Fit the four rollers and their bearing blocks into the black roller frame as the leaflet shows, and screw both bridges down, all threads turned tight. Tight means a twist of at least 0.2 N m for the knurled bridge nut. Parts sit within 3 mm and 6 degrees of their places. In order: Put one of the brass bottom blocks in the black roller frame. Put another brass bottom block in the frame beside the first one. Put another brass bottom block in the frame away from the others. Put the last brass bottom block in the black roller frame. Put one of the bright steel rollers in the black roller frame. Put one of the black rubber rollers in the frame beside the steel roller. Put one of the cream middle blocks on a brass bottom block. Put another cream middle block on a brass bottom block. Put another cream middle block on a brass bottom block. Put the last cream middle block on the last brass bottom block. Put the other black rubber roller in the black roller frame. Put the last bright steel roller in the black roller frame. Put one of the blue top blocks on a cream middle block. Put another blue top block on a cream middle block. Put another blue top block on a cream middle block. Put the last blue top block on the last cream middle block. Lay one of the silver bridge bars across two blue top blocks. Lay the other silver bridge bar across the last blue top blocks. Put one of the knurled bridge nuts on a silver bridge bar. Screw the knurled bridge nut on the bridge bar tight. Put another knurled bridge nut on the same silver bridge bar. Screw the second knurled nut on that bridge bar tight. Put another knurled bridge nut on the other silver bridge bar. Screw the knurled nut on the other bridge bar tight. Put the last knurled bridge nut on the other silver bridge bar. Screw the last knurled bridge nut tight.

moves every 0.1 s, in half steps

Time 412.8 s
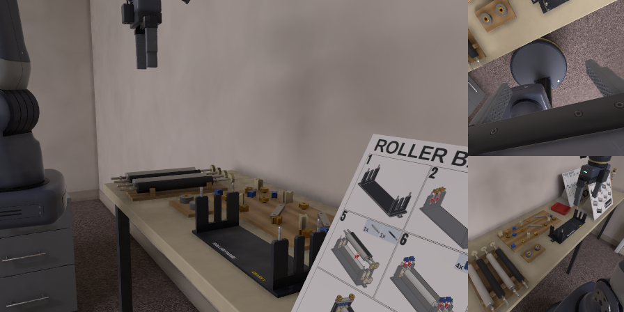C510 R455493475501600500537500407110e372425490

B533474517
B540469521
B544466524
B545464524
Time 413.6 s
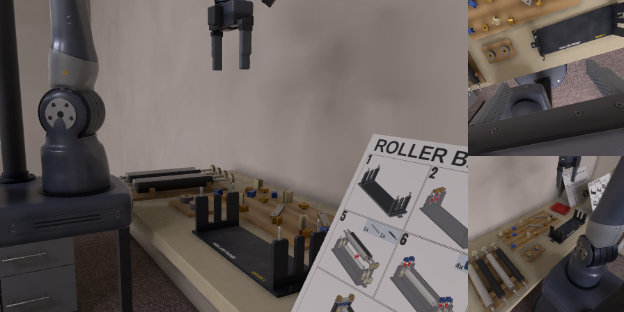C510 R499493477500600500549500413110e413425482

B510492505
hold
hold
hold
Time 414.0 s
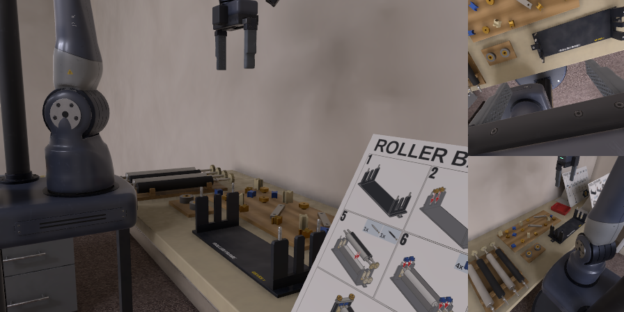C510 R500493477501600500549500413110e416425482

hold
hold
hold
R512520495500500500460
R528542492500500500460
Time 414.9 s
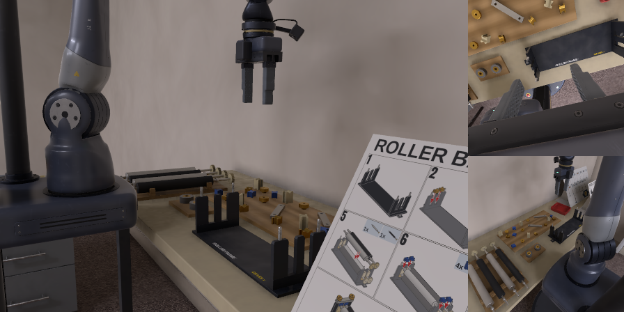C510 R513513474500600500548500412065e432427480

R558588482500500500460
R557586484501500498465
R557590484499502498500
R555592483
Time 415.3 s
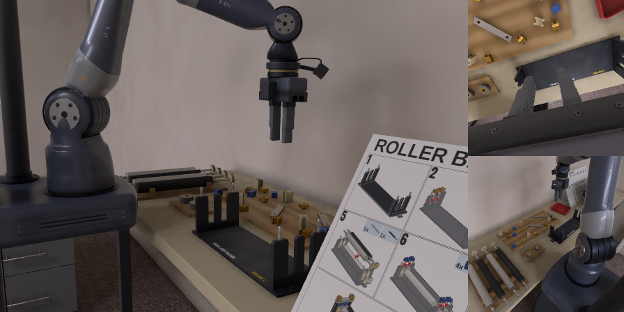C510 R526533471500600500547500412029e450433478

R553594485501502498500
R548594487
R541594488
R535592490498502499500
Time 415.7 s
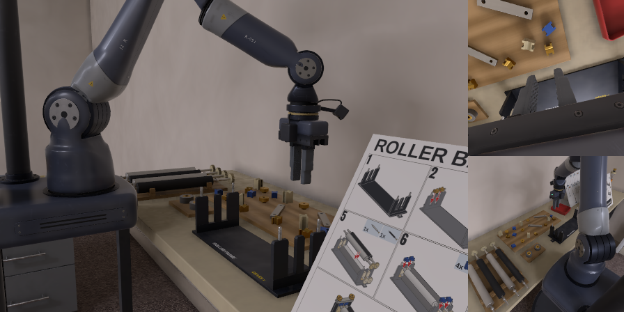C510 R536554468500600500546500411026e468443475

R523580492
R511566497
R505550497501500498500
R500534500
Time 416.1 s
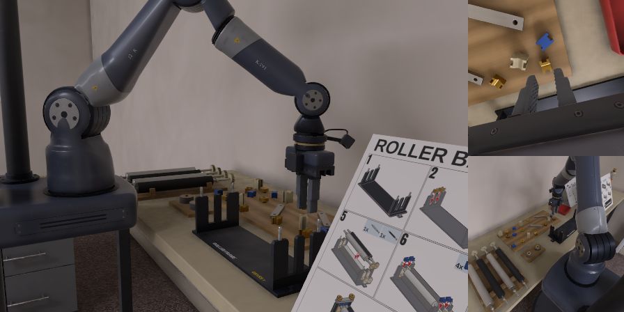C510 R539567467500600500545500411026e477451474

R498516499
hold
hold
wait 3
R498498501
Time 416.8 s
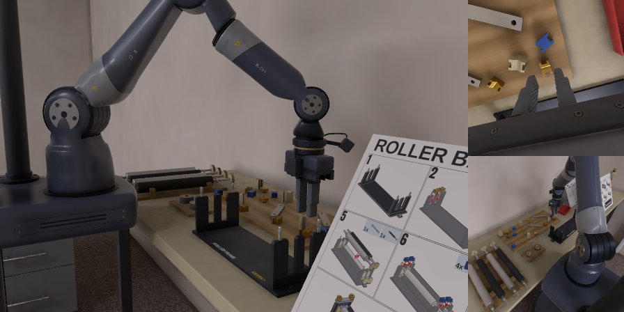C510 R539569467500600500546500411026e478452474

hold
hold
hold
R498514499
R498530499
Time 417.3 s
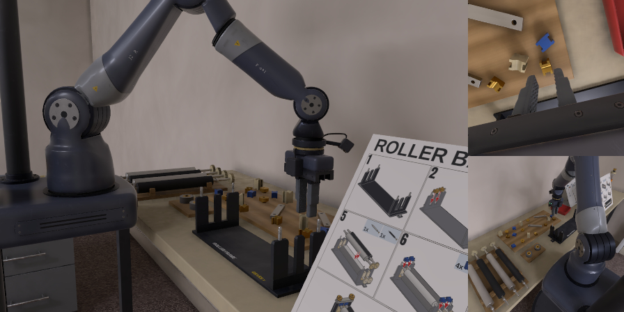C510 R539570467500600500546500411026e479453474

R501540498
R498538499
R498530499
R498522499
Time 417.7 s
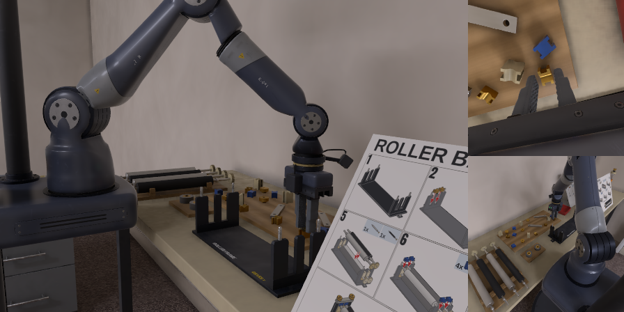C510 R539578467500600500545500411026e483457473

R500510500
hold
hold
R498498499500498500482
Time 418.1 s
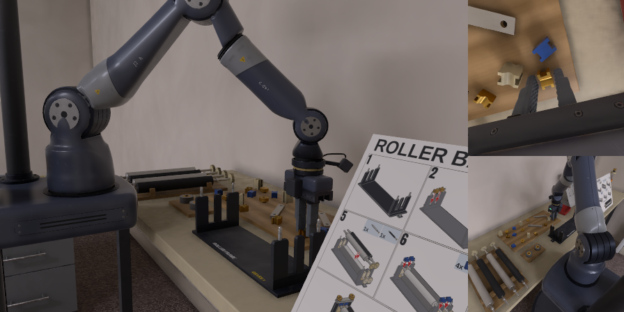C510 R539580467500600500546500411026e483458473

hold
hold
hold
hold
hold
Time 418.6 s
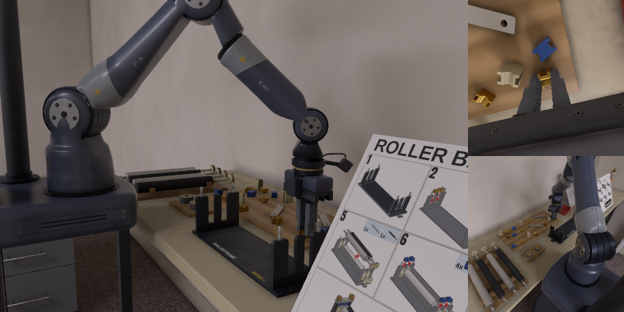C510 R539579467500600500546500411017e483458473

R498476499
R498452501
R493428502
R486412506
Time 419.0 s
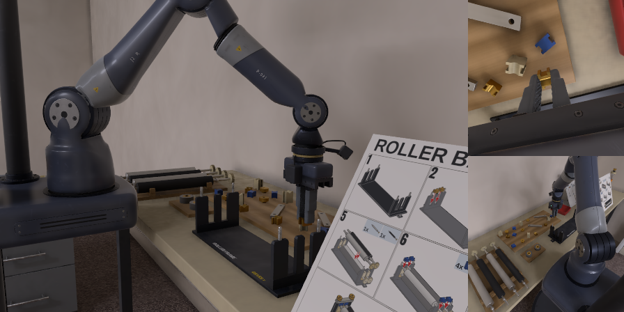C510 R538570467500600500546500411016e478453474

R469410512
R450418518
R429434526499498502500
R415454533
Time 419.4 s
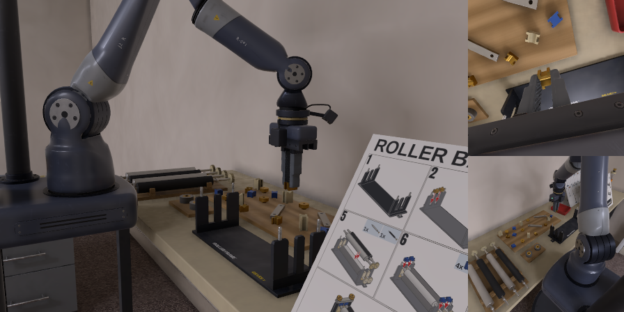C510 R528553471500600500547500412016e464440477

R408472535502498501500
R405486536502496501500
R407498537
R414504534
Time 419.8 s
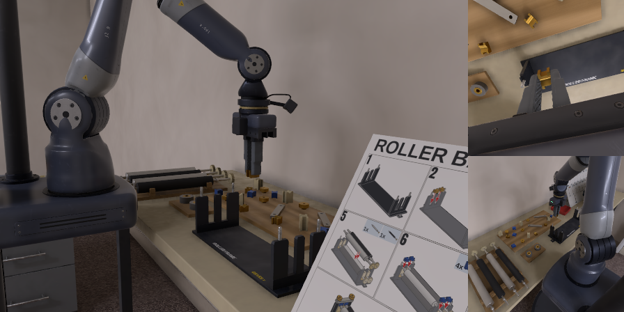C510 R508549479500600500549500413016e448432480

R427512528
R444518520
R462522514
R481522507500498500500
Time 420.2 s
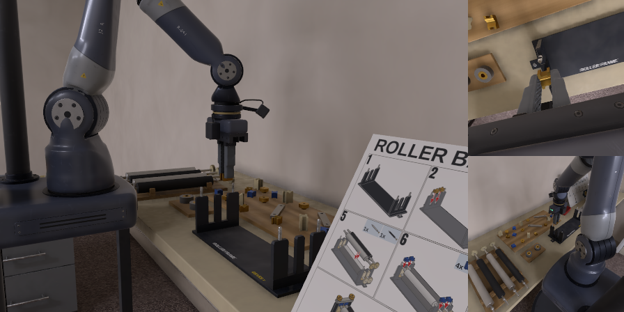C510 R495553484500600500549500413016e442430482

R493514502
R498504499500500500500
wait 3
R500500500
R502500501
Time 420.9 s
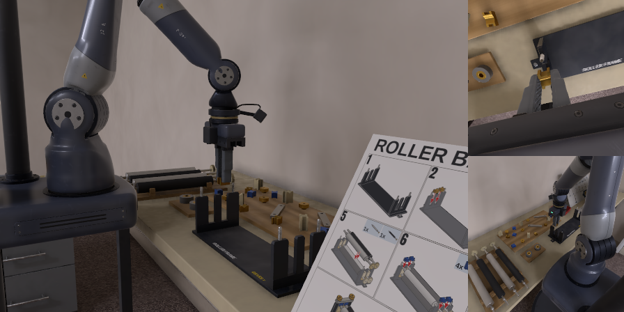C510 R494555484500600500549500413016e443430482

hold
R501500498
hold
hold
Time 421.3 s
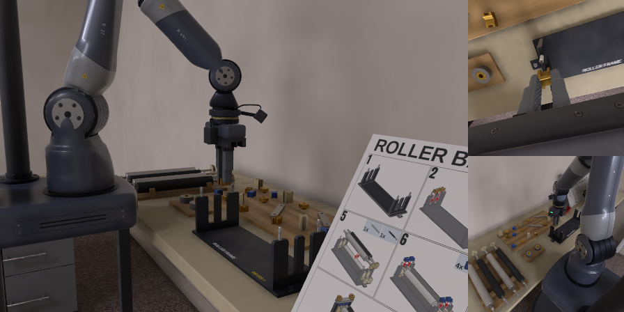C510 R494555484500600500549500413016e443430482

hold
R498504499500502500500
R499508498
R499510498500502500500
R498510499
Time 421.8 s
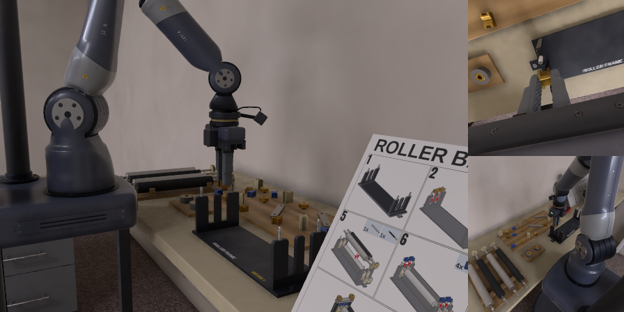C510 R494557484500600500548500412016e444431482

R500510500
R500510500
R500510500
R500508500
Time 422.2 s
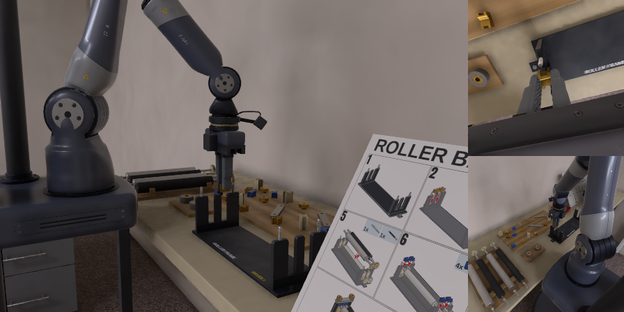C510 R494559484500600500548500412016e447431482

R500510500
R498510499
R498510499
R500510500
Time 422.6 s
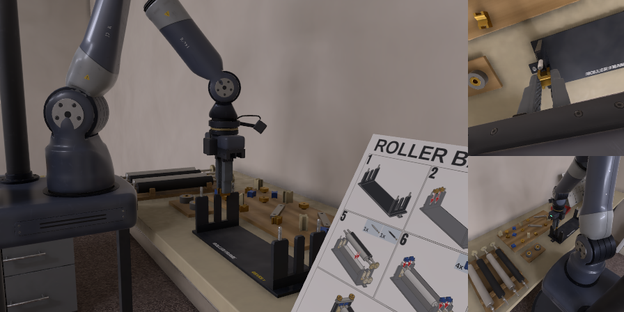C510 R494561484500600500548500412016e449432482

R500510500
R501510498
R499510498
R498510499
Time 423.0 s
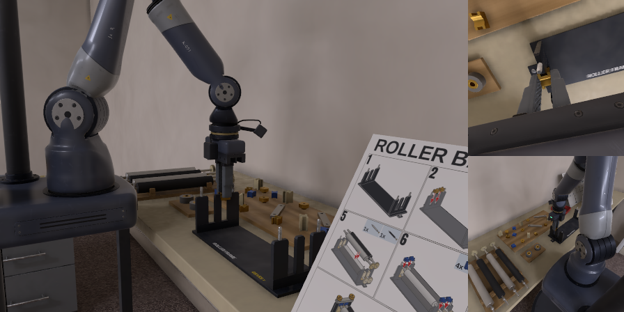C510 R494564483500600500548500412016e451433482

R500510500
R500510500
R498510499
R498510499
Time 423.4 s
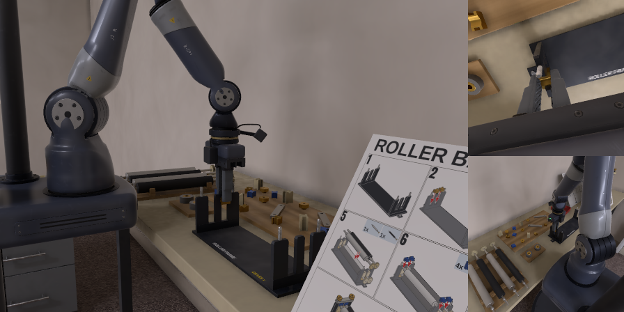C510 R494566484500600500548500412016e453434482

R500510500
R500510500
R498510499
R498510499
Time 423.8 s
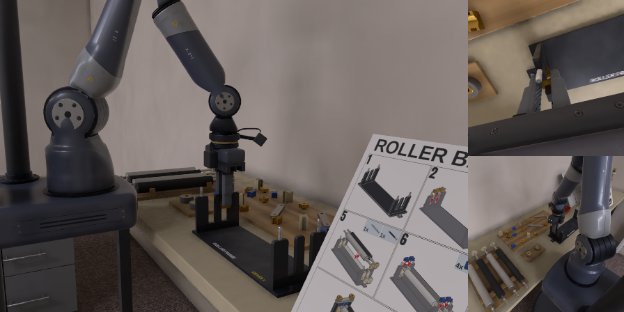C510 R494569484500600500548500412016e456435482

R500510500
R500510500
R500510500
R498510499
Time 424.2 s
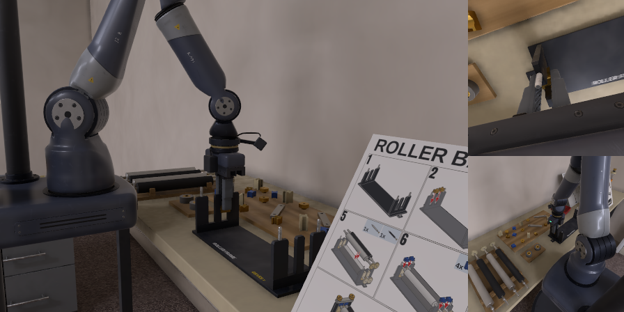C510 R494571484500600500548500412016e458437482

R498510499
R500508500
R500510500
R499510498
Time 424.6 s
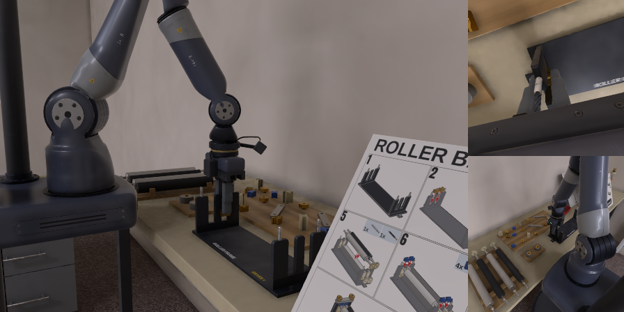C510 R494573484500600500548500412016e460438482

R499510498
R500510500
R498510499
R498508499
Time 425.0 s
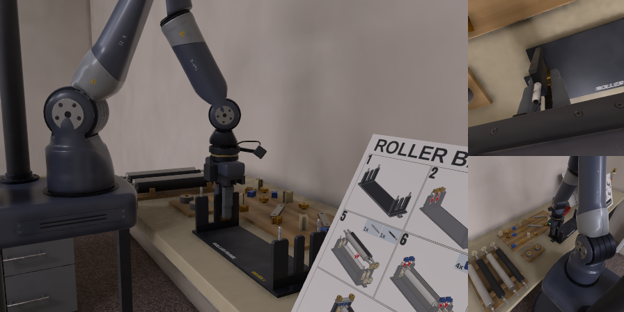C510 R494576484500600500548500412016e463439482

R498506499
hold
hold
R498502499500500500510
R498502499500500500508
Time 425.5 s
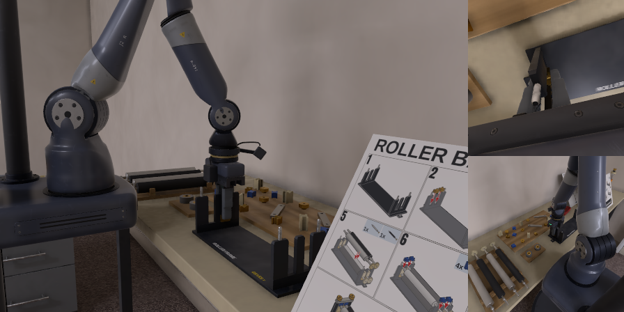C510 R494576484500600500548500412020e463440482

R500500500
hold
hold
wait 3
R498476499
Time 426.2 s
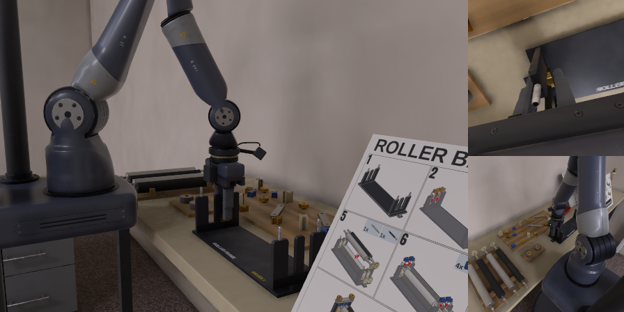C510 R494576484500600500548500412024e463440482

R500450500
R500428500
R504414499500500500507
R522414503500496500500
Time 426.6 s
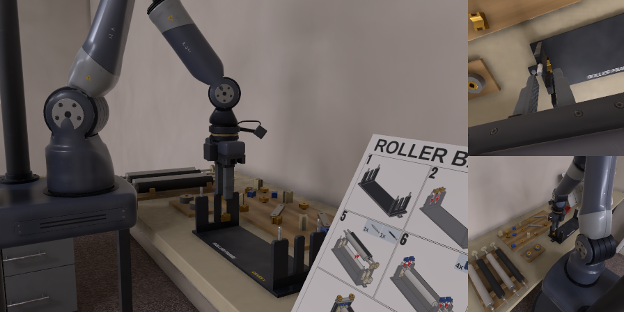C510 R494562484501600500548500412027e449432482

R548426506499488502500
R570456511499478502500
R584486513500470500500
R586508514500466500500
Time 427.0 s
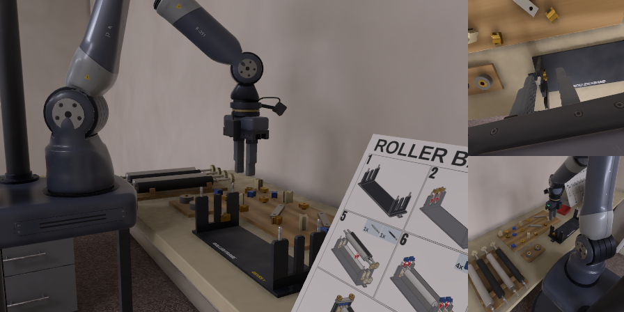C510 R508551486500600500561500420031e450433483

R578520511500464500500
R566538510500464500500
R555554506501466498500
R534560504502472499500
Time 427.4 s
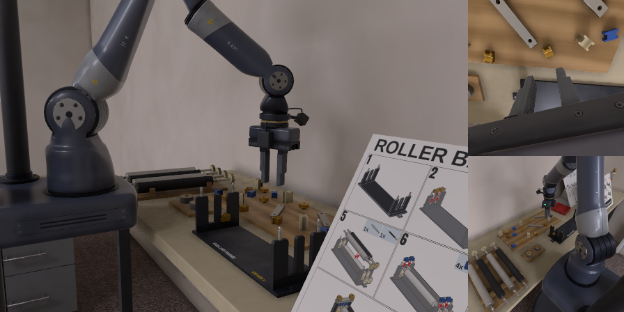C510 R523559488500600500579500439031e465441484

R516560503501478498500
R504548501501486498500
R498532499500494500500
R499514498
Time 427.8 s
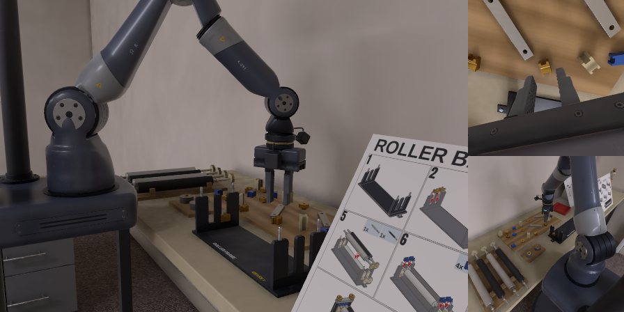C510 R526570489500600500586500449031e472447485

R498504499
hold
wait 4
R498498499
hold
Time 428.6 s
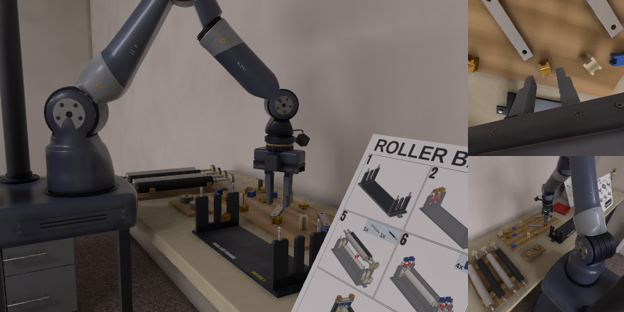C510 R526570489500600500586500449031e473447485

hold
R498520499
R496542501
R498544501501502498500
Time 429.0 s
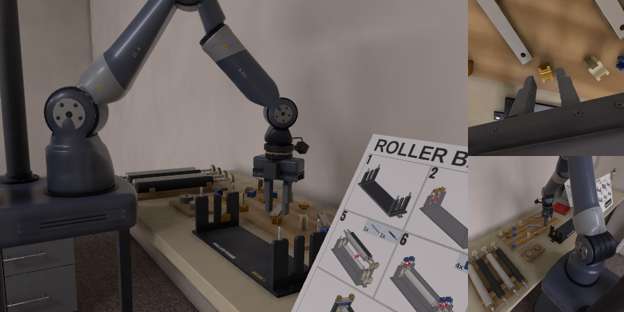C510 R525576489500600500586500449031e475449485

R498532499
R498518499500500500500
hold
hold
R498498499500500500477
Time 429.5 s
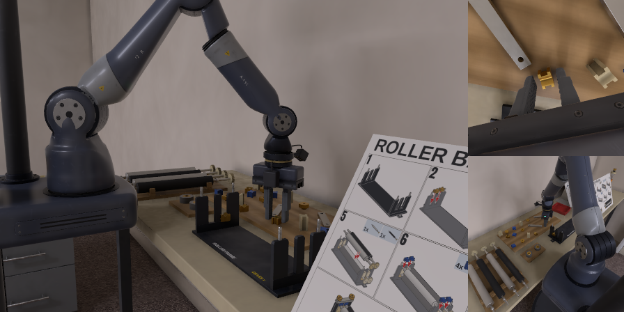C510 R525579489500600500586500448031e478452485

hold
hold
hold
hold
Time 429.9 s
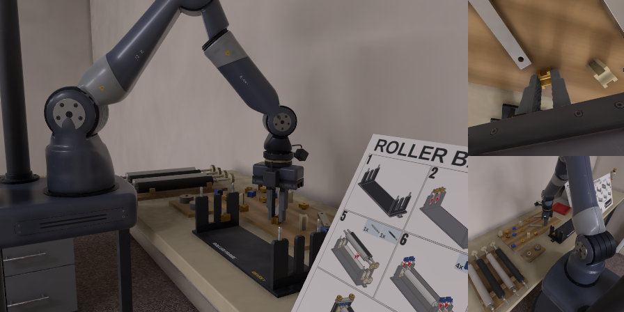C510 R525579489500600500586500448017e478451485

hold
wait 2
R500478500
R498456499
R494432498500506500500
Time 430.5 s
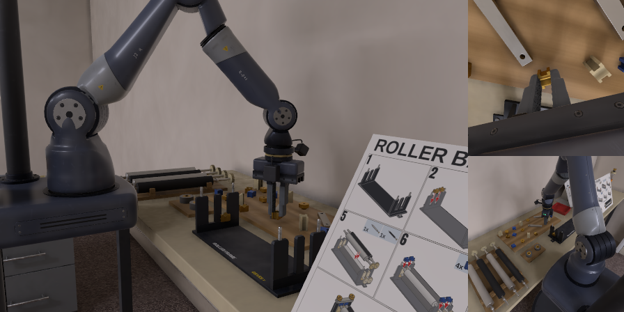C510 R525575489500600500586500448016e475449485

R489418496500514500500
R475412492500520500500
R459416490500526500500
R440430486500530500500
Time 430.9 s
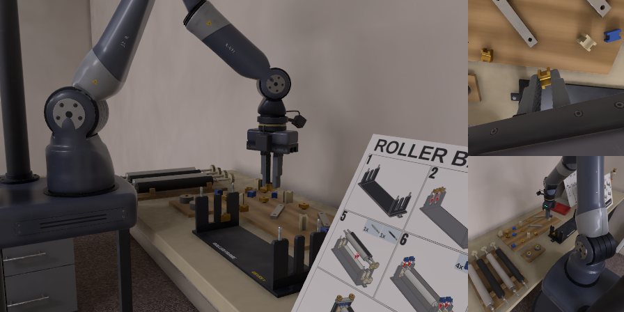C510 R520557488501600500577500436016e461438484

R422448482500532500500
R410468479499532502500
R406484478499530502500
R412500479499526502500
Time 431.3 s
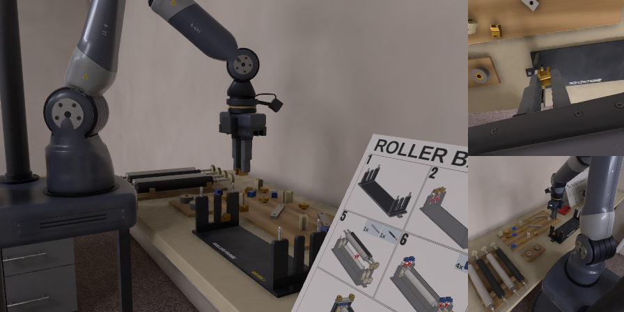C510 R502549483501600500560500420016e443430482

R418512481500524500500
R437524487500516500500
R457532491499508502500
R479534494
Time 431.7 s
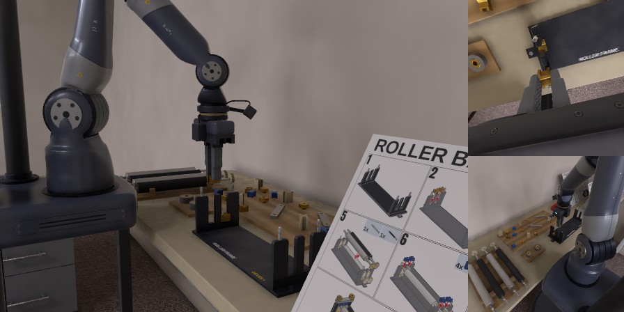C510 R487554480500600500549500413016e437428481

R492528498
R498514499
R500504500
hold
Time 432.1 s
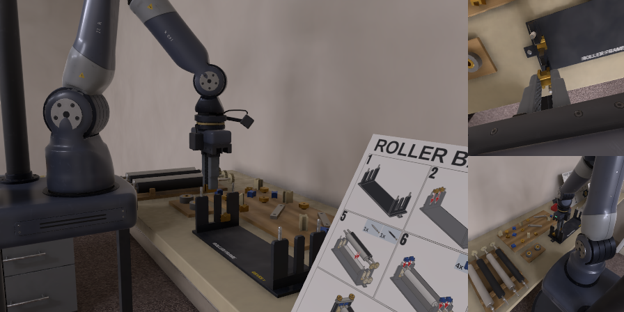C510 R487558480500600500549500413016e440429481

hold
hold
hold
R502500499
hold
R500500500
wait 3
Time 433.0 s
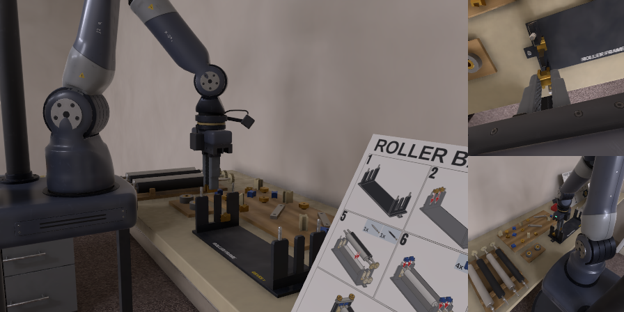C510 R487558480500600500549500413016e441429481

R498502499502502499500
R498506499502504499500
R498510499
R501512498
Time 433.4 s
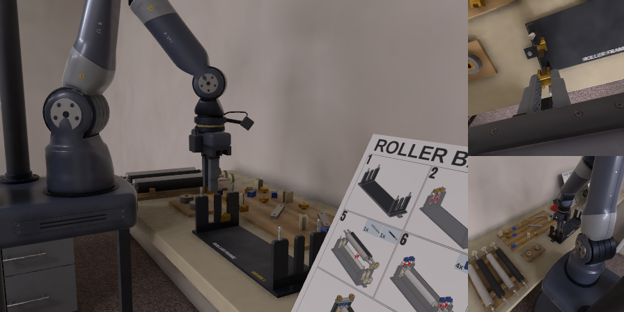C510 R487559480500600501548500412016e442430480

R501512498
R500510500
R500510500
R500510500
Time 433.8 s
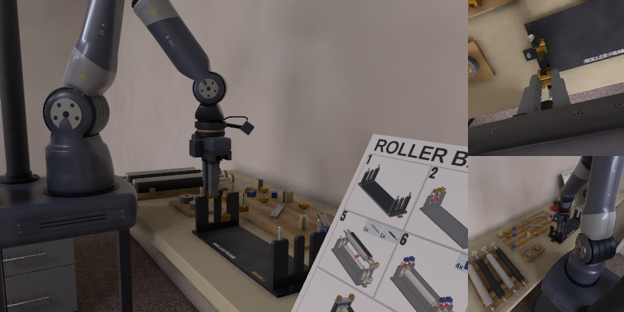C510 R487562480500600501548500412016e444431480

R500510500
R498510499
R498510499
R500512500
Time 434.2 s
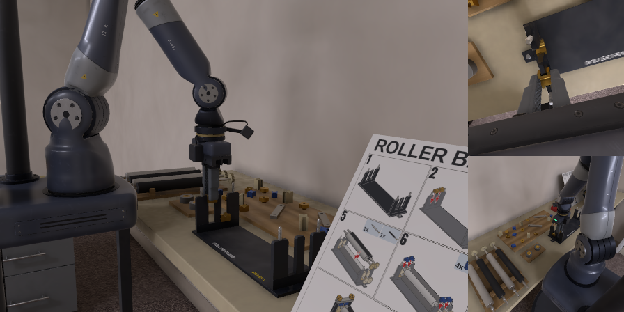C510 R487564480501600501548500412016e447432480

R500512500
R500510500
R498510499
R498510499
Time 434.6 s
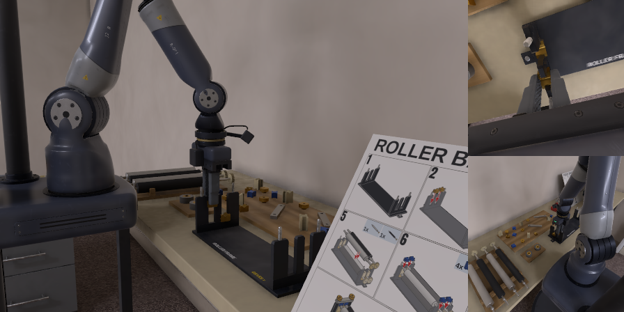C510 R487567480500600501548500412016e450433480

R500510500
R500510500
R500510500
R498510499
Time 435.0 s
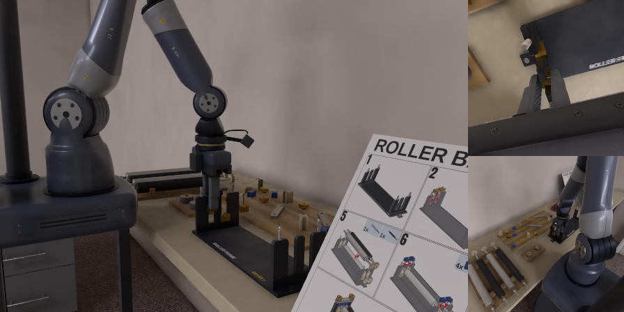C510 R487569480500600501548500412016e453434480

R498512499
R500512500
R500510500
R500510500
